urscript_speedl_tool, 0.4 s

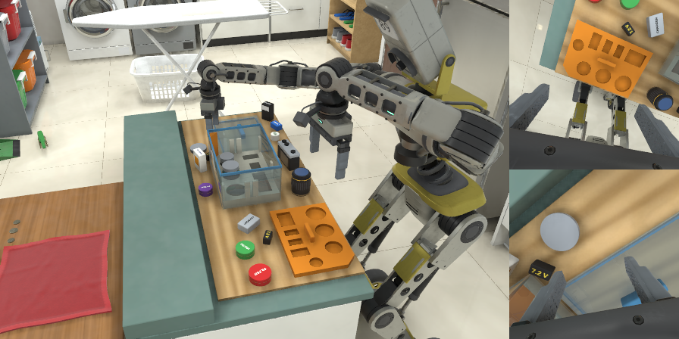R -157 791 1419, 1 100 0, 15 0 99, 76. L 157 588 895, 0 100 0, -37 0 93, 110. Base. Camera 871, -1 56 83, 100 2 0

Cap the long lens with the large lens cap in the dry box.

speedl(in_tool([0.106, -0.093, 0.052, 0.00, 0.00, 0.00]), a=5) # right
rq_move(79) # right
speedl(in_tool([0.000, 0.000, 0.000, 0.00, 0.00, 0.00]), a=5) # left
rq_move(0) # left
set_base([0.000, 0.000, 0.000])
